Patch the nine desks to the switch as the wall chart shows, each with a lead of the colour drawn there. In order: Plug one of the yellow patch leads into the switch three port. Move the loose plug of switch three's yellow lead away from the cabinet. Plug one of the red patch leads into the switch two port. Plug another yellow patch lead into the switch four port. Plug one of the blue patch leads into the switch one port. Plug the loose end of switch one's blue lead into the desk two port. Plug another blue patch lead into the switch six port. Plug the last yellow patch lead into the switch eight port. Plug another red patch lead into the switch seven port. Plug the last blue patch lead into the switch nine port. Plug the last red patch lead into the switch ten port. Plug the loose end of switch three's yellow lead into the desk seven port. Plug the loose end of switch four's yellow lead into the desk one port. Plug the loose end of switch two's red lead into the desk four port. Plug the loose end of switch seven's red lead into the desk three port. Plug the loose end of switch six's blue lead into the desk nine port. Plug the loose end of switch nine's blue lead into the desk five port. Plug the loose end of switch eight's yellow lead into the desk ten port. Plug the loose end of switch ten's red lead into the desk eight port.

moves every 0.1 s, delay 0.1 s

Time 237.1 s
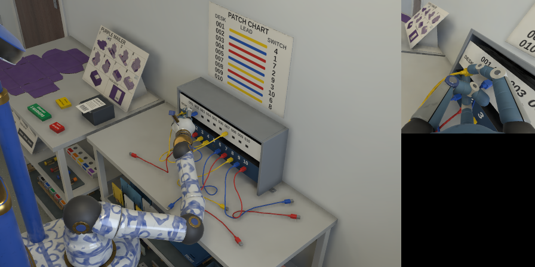C537 R486776658499501600600505501016t500526596i511501642m488501643e494791516

R502499502501503499500e497505503
hold
R500500500500501500500
hold
hold
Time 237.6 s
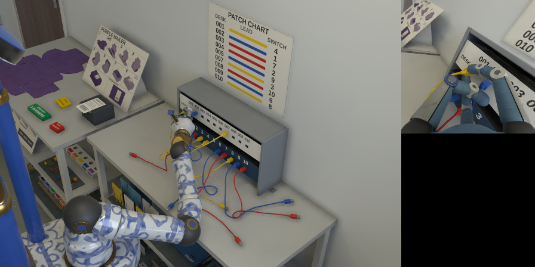C537 R487776659504500600600503496016t500525596i511501642m488501643e492795518

R502499500
R503499501499500500500
R504499502e506488500
R503500502e505490500
R502500501500503500500e500500502
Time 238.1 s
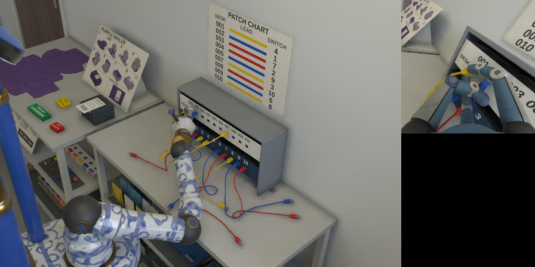C537 R488776660504501600600503496016t500525596i511501642m488501643e493792518

R502499501500506500500
R503500501499508500500e494509506
R503500501499509500500e495505507
R503500502500509500500e497502507
R503500503500508500500e497501508
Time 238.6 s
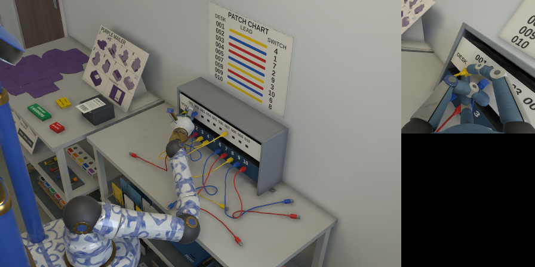C537 R489776660515501599599502485016t500525596i511500642m488500643e492794520

R503500503500508500500e497500509
R503500503500508500500
R503500502500505500500
Re500498503
R503500501500501500500
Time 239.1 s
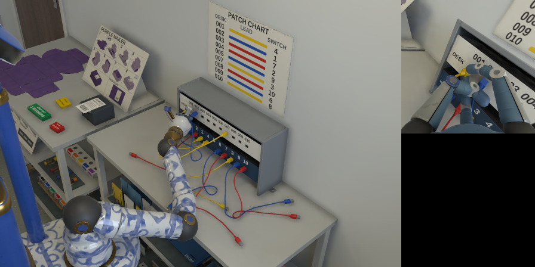C537 R490776661527501596596503473016t500526595i511499641m488499642e490795523

hold
hold
R503500500
R503500499500501500500e503495499
R503501500500504500500e502494503
